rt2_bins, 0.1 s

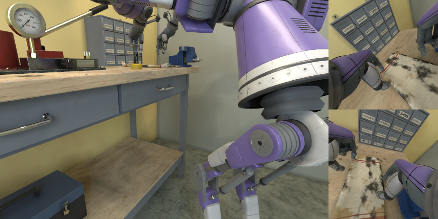R 545 205 989, -12 17 -98, 95 32 -6, 24, tips 15 20 124, 15 73 125, 6 44 74, -10 40 66. L 520 342 988, 13 -4 -99, -93 -34 -11, 23, tips 15 -20 124, 15 -74 125, 6 -43 74, -10 -40 66. Camera -492 464 939, 93 -25 -27, -26 -97 1

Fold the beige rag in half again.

0 136 128 127 130 128 140 191 128 128 128 128 128 128 128 128 128 128 128 128 124 124 128 123 127 141 193 128 128 128 128 128 128 128 128 128 128 128 128
